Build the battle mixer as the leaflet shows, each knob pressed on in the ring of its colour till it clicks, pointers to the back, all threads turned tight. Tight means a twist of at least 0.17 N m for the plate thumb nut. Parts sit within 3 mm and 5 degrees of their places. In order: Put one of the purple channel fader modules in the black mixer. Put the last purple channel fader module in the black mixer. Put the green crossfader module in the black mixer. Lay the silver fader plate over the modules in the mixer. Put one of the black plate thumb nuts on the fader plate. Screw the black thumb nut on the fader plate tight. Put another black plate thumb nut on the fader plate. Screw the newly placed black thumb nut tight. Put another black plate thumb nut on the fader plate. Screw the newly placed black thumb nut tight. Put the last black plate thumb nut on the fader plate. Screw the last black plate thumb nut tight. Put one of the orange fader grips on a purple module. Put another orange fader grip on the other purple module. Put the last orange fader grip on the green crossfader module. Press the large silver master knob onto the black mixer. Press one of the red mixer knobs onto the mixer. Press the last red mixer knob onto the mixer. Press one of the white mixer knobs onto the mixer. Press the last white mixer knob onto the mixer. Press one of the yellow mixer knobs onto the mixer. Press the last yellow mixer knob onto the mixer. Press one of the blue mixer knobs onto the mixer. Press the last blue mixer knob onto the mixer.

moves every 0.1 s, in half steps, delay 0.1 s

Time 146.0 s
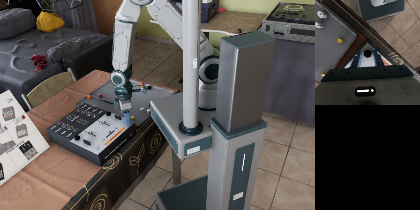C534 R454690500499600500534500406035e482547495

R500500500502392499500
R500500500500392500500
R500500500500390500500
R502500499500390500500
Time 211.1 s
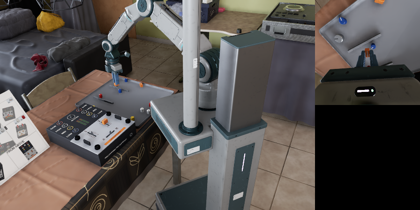C534 R428695596499600500558500418013e485578561

R489478380499488498500
R489478380500490500500
R488478378500490500500
R490478377499488498500
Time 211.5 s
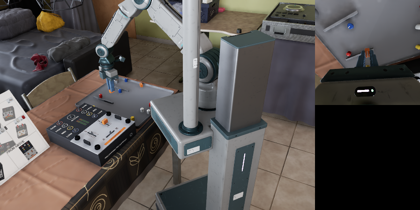C534 R425690569499600500565501424013e482567548

R488478378499488498500
R489478380500488500500
R489478380498488501500
R488478378498488501500
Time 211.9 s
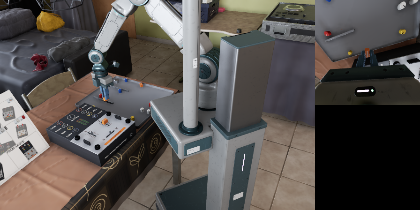C534 R422685542500600500571500430013e480559534

R488478378500490500500
R488478378500490500500
R489482380499488498500
R489486380500488500500e487494433
